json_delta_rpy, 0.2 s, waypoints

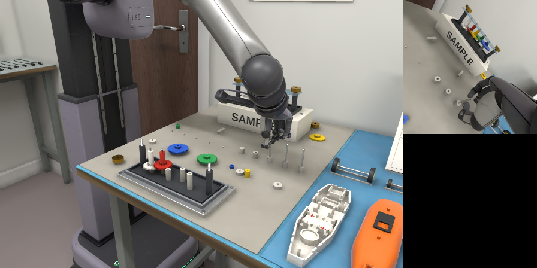R 570 -59 40, 0 0 -100, 0 100 0, 5, tips 14 27 90, 15 52 91, 5 36 62, -9 34 55. Base. Camera 822 -649 342, -55 73 -40, 80 60 0

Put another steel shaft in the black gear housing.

{"arm": {"position": {"x": 0.1, "y": 0.1, "z": -0.6}, "grip": 0.00, "thumb": {"thumb_x": 0.0, "thumb_y": 4.0, "thumb_z": 0.0}, "index": {"index_x": 0.0, "index_y": -4.5, "index_z": 0.0}, "middle": {"middle_x": 0.0, "middle_y": 0.1, "middle_z": 0.2}, "ring": {"ring_x": 0.0, "ring_y": 0.0, "ring_z": -0.7}}, "base": {"forward": -0.2, "left": 0.0, "turn_left": 0.0}}
